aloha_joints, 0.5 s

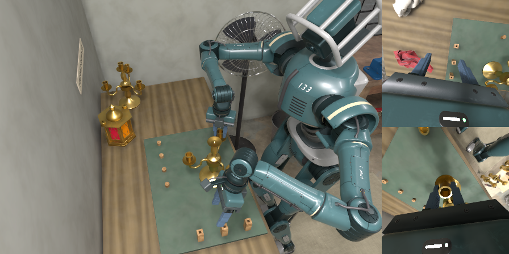R joints 85 27 -88 114 -95 91 -154, 371 -50 178, 1 1 -100, -87 49 0, 27. L joints 84 64 -71 106 -104 93 32, 498 335 273, 31 8 -95, -11 -99 -11, 66. Torso joints 449. Base. Camera 652 745 1081, -14 -69 -72, -97 23 -3
[1.474, 1.113, -1.237, 1.850, -1.813, 1.628, 0.566, 0.60, 1.482, 0.471, -1.535, 1.993, -1.653, 1.585, -2.680, 0.24, 0.449, 0.000, 0.000, 0.000]

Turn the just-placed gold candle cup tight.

[1.473, 1.112, -1.237, 1.849, -1.814, 1.627, 0.565, 0.60, 1.467, 0.471, -1.522, 1.994, -1.665, 1.593, -1.769, 0.15, 0.449, 0.000, 0.000, 0.000]
